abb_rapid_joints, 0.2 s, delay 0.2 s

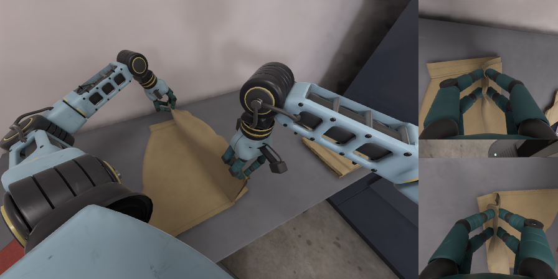R joints 94 -4 -81 90 -86 99 123, 348 113 377, 0 0 -100, -88 47 0, 1, tips 18 4 129, 19 21 129, -19 19 129, -19 3 128. L joints -17 72 29 98 79 -79 151, 465 521 317, 41 -7 -91, 80 -46 40, 0, tips 19 3 132, 19 -14 130, -19 -16 129, -19 2 131. Torso joints 661. Base. Head 37 49. Camera 117 50 739, 52 40 -75, 60 -80 0
T_ROB_R: MoveAbsJ [93.6,-3.8,-81.1,90.2,-86.4,98.7,122.5], vmax, fine, tool0;
T_ROB_R: g_MoveTo 0.7;
T_ROB_R: Set_thumb [18.0,4.3,128.6];
T_ROB_R: Set_index [18.6,21.2,129.4];
T_ROB_R: Set_middle [-18.6,19.3,129.2];
T_ROB_R: Set_ring [-18.6,3.3,127.9];
T_ROB_L: MoveAbsJ [-16.8,72.4,29.4,97.9,78.8,-79.0,151.0], vmax, fine, tool0;
T_ROB_L: g_MoveTo 0.4;
T_ROB_L: Set_thumb [18.6,2.5,131.7];
T_ROB_L: Set_index [18.6,-14.0,130.1];
T_ROB_L: Set_middle [-18.6,-15.6,129.2];
T_ROB_L: Set_ring [-18.6,2.5,131.1];
Set_torso [660.6];
Set_base [0.0,0.0,0.0];
Set_head [37.2,48.8];

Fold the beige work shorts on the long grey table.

T_ROB_R: MoveAbsJ [93.6,-3.7,-81.1,90.3,-86.4,98.7,122.6], vmax, fine, tool0;
T_ROB_R: g_MoveTo 0.0;
T_ROB_R: Set_thumb [18.6,25.8,111.5];
T_ROB_R: Set_index [18.6,-16.7,108.4];
T_ROB_R: Set_middle [-18.6,-16.7,108.6];
T_ROB_R: Set_ring [-18.6,33.4,100.8];
T_ROB_L: MoveAbsJ [-14.0,76.3,23.7,96.4,81.1,-75.7,152.6], vmax, fine, tool0;
T_ROB_L: g_MoveTo 0.5;
T_ROB_L: Set_thumb [18.6,-26.0,110.8];
T_ROB_L: Set_index [18.6,26.0,102.5];
T_ROB_L: Set_middle [-18.6,20.6,105.5];
T_ROB_L: Set_ring [-18.6,-34.9,98.8];
Set_base [-10.7,5.0,0.0];
